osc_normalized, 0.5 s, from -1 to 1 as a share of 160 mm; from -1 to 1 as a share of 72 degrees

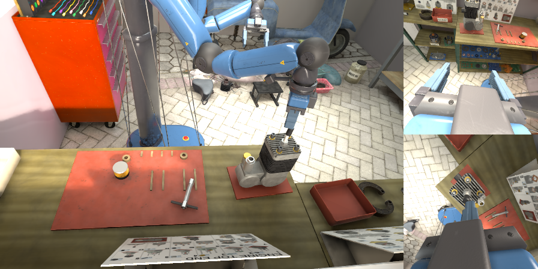R 666 -334 313, 11 -2 -99, 8 -100 3, 0. L 408 190 277, 33 -77 -54, -92 -39 0, 94. Base. Camera 612 -946 803, -24 65 -72, 90 43 8

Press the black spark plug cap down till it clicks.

[0.070, 0.059, -0.035, 0.015, 0.075, -0.004, 1.00, 0.000, 0.000, 0.000, 0.000, 0.000, 0.000, -1.00, 0.000, 0.000, 0.000]
